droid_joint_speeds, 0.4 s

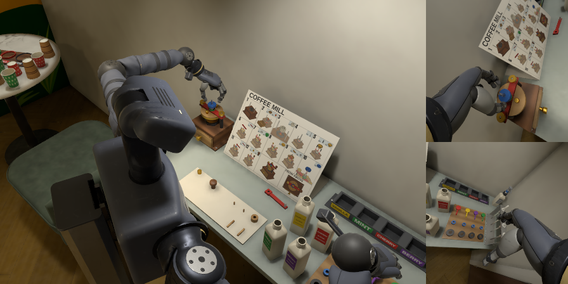R joints 72 84 -53 131 -105 80 -134, 441 -329 1140, 0 0 -100, 100 0 0, 96, tips 15 -12 123, 21 106 124, 4 106 125, -13 107 122, -28 104 102. L joints 66 92 -75 81 119 -53 -47, 461 581 1009, 0 0 -100, -91 41 0, 44, tips 15 -17 125, 24 -77 126, 7 -76 125, -10 -40 66, -21 -40 59. Torso joints 752. Base. Camera -23 -544 1939, 28 66 -70, 91 -41 -1

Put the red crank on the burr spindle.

[0.00, 0.00, 0.00, 0.00, 0.00, 0.00, 0.00, 0.00, 0.000, 0.000, 0.000, 0.000, 0.000, 0.000, 0.000, 0.000, 0.000, 0.000, 0.000, 0.000, 0.000, 0.000, 0.000, 0.03, 0.01, 0.05, 0.01, -0.04, -0.07, 0.05, 0.54, 0.000, 0.000, 0.000, 0.000, 0.000, 0.000, 0.000, 0.000, 0.000, 0.000, 0.000, 0.000, 0.000, 0.000, 0.000, 0.000, 0.000, 0.000, 0.000]
